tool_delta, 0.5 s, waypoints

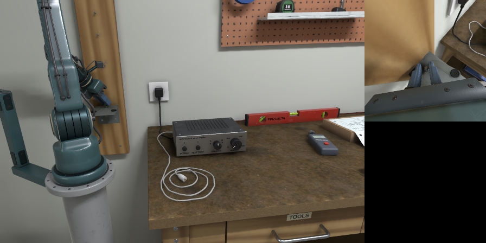R -320 267 1002, 33 77 55, 86 0 -51, 19. Camera 1271, -1 34 94, 100 3 0

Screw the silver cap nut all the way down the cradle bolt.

R501501499548500444500
